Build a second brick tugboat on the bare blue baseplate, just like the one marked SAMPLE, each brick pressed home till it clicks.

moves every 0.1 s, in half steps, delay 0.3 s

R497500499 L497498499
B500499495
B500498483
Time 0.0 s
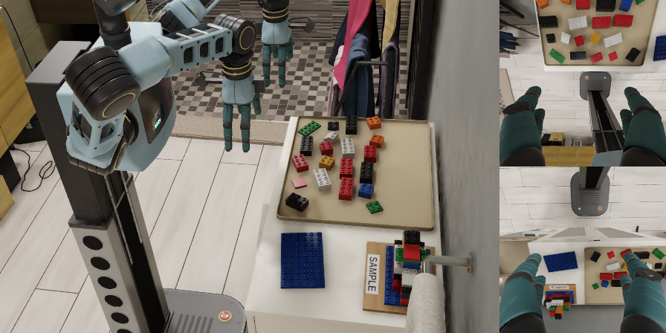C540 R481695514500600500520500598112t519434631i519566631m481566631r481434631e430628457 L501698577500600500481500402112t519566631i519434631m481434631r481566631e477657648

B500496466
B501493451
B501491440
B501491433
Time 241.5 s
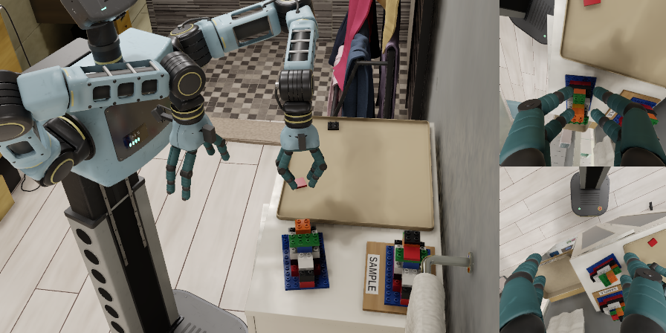C540 R459695479500600500555500583112t519434631i519566631m481566631r481434631e391628446 L510730511501596473599502510027t519522631i519479631m481479631r481521631e512671599

L499558594502488499500
L498570572502490499500
L497576554502492499500
L495574535502494499500
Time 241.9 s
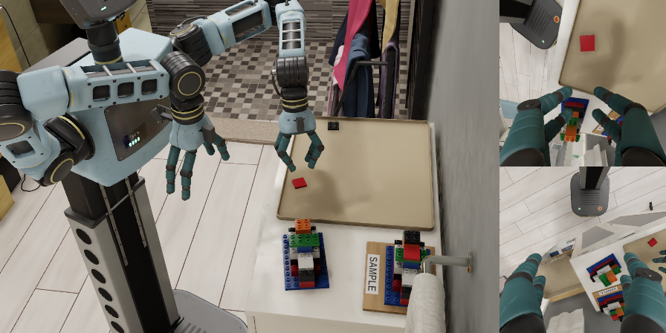C540 R459695480500600500555500583112t519434631i519566631m481566631r481434631e391628446 L510735530504596473598501517028t519523631i519478631m481478631r481522631e505676619

L495566519
L498548510
L497532503502498499500
L498518501
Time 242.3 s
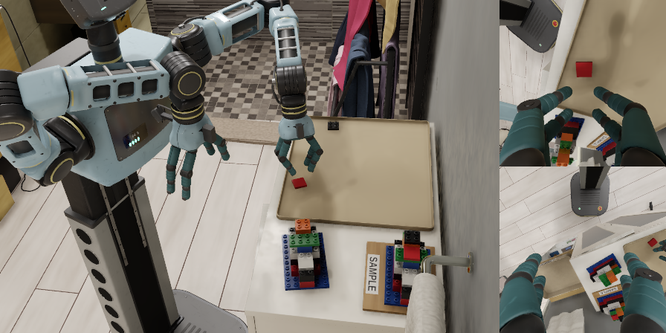C540 R459695479500600500555500583112t519434631i519566631m481566631r481434631e391628446 L511747539505596474598501522028t519523631i519478631m481478631r481522631e499682628

hold
hold
hold
hold
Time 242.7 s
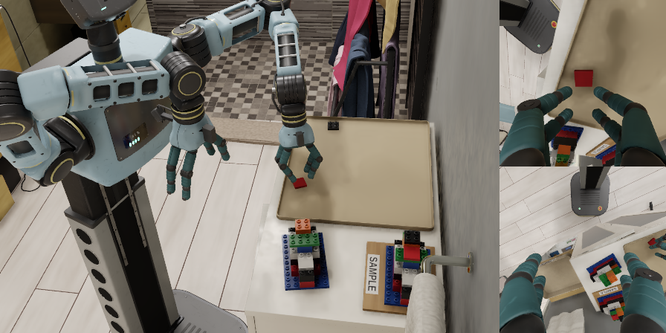C540 R459695479500600500555500583112t519434631i519566631m481566631r481434631e391627446 L511752539505597475597501523029t519523631i519478631m481478631r481522631e499683628

hold
hold
L497498499
L497498497
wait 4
L498510501500498500500
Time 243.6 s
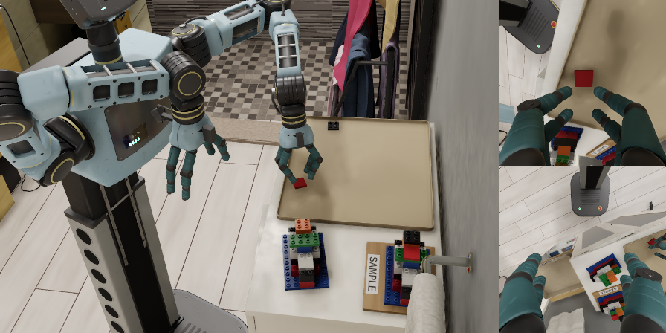C540 R459695479500600500555500583112t519434631i519566631m481566631r481434631e391627446 L510752539505597475597500523029t519523631i519478631m481478631r481522631e499683627

L500520500
L500532500
L499536498499498498500t500495500i500505500m500504500r500496500
L497530499
L497518499t500495500m500504500r500496500
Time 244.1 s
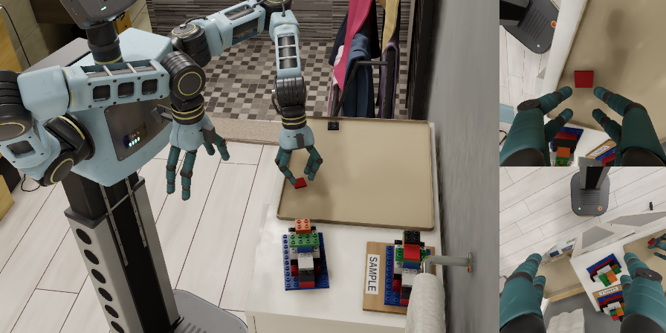C540 R459695479500600500555500583112t519434631i519566631m481566631r481434631e391627446 L511754539506597475597501523029t519523631i519478631m481478631r481522631e500684627

Lt500495500i500505500m500504500r500496500
Lm500504500r500496500
Lt500495499i500508498m500507498r500493498
Lt500483492i500525488m500524488r500476488
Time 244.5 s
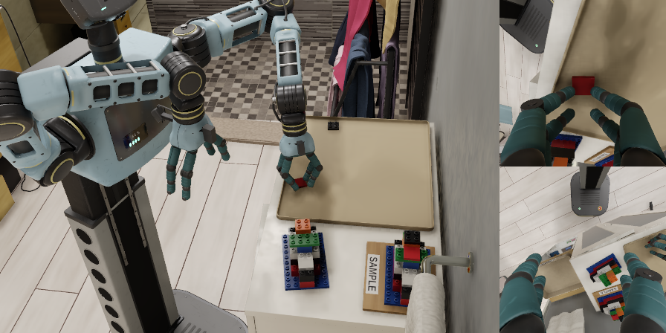C540 R459695479500600500555500583112t519434631i519566631m481566631r481434631e391627446 L511759539506596475597500524020t519518631i519482631m481481631r481519631e500685626

Lt500474486i500536477m500535478r500465478
Lt500477488i500532480m500525485r500475485
Lt500480491i500529485m500517491r500484491
Lt500483492i500525487m500513493r500487493
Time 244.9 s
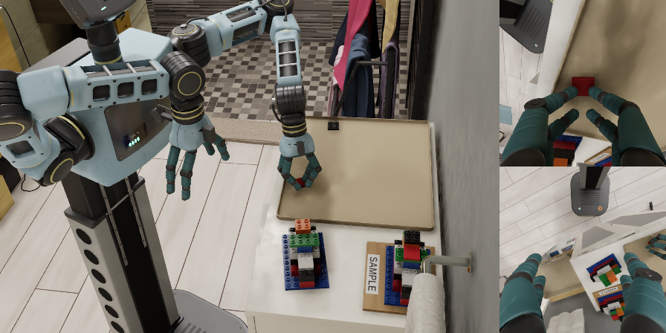C540 R459695479500600500555500583112t519434631i519566631m481566631r481434631e391627446 L511759539507596475597500524013t519515631i519485631m481491628r481509628e500685626

Lt500484493i500523489m500511495r500489495
Lt500486494i500520491m500509496r500491496
L497498499t500487495i500518492m500507497r500493497
L497490499t500488495i500517492m500506497r500494497
L497482499i500516493m500505497
L498472501t500493497i500511496m500501500r500499500
L497456499t500496499i500507498m500496502r500504502
L497436497500502500500
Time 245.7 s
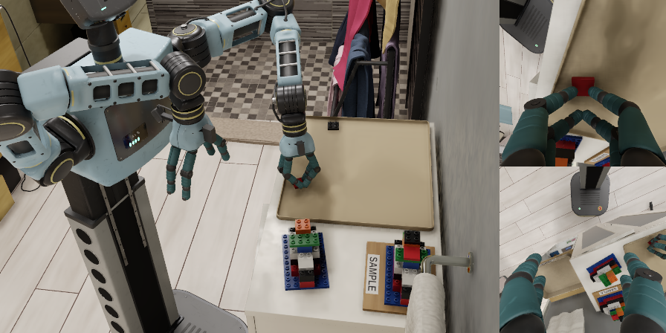C540 R459695479500600500555500583112t519434631i519566631m481566631r481434631e391628446 L511758539506596474597500524013t519515631i519485631m481494627r481506627e500685626

L497414488500504500500m500498501r500502501e499476498
L497402477500506500500t500495499e508468488
L495398458500506500500t500494498i500508497m500501499r500499499
L496406441500508500500i500509497m500502499r500498499
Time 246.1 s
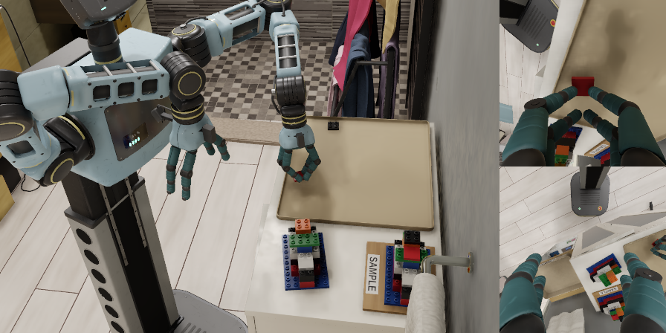C540 R459695479500600500555500583112t519434631i519566631m481566631r481434631e391627446 L511751539506596474597500524013t519515631i519485631m481491629r481509629e499684627

L496418419501510502500
L494432400501512502500
L493448381500514500500t500495498i500508497m500499500r500501500
L491462367500514500500
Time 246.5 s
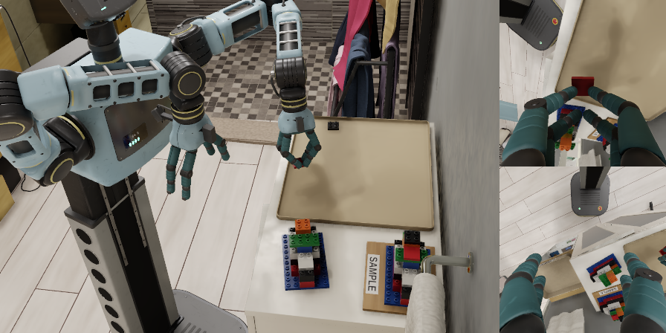C540 R459695480500600500555500583112t519434631i519566631m481566631r481434631e391628446 L511735532505596474598500520013t519515631i519485631m481492628r481508628e502678624

L490476359499514498500i500509497m500501500r500499500e535466359
L490488354497514499500t500494498e524474353
L489496352497514499500t500493498i500511496m500503499r500497499
L492502353497514499500r500498499
